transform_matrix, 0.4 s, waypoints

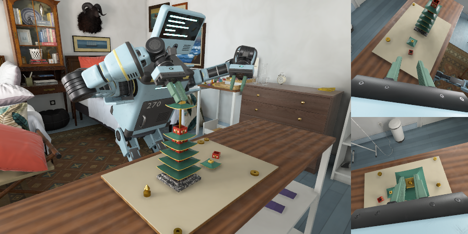R 579 -276 322, 67 0 -74, 0 -100 1, 21. L 532 122 314, 23 -63 -74, -94 -35 0, 37. Base. Camera 1113 -774 477, -72 64 -29, 66 75 2
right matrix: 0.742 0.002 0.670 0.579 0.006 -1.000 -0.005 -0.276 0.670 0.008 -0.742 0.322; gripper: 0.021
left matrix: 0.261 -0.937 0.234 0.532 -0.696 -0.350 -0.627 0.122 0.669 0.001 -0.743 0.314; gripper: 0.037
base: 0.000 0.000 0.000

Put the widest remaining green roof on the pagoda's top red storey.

right matrix: 0.742 0.011 0.670 0.580 0.013 -1.000 0.002 -0.277 0.670 0.007 -0.742 0.264; gripper: 0.015
left matrix: 0.261 -0.937 0.233 0.532 -0.696 -0.350 -0.627 0.122 0.669 0.001 -0.743 0.314
